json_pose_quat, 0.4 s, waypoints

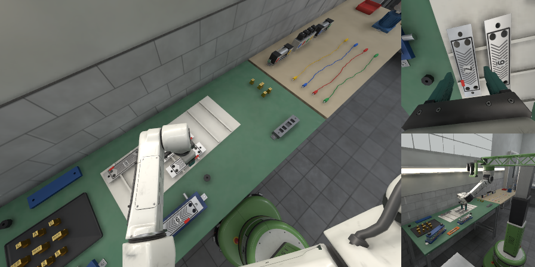R 648 121 910, 0 0 -100, 100 6 0, 70. Base. Head -37 66. Camera 490 159 1490, 33 -25 -91, -60 -80 0
{"arm": {"position": [0.648, 0.121, 0.910], "rotation": [0.001, 0.685, 0.728, 0.000], "gripper": 0.070}, "base": [0.000, 0.000, 0.000], "head": [-0.648, 1.149]}

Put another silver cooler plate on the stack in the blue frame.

{"arm": {"position": [0.647, 0.122, 0.890]}}
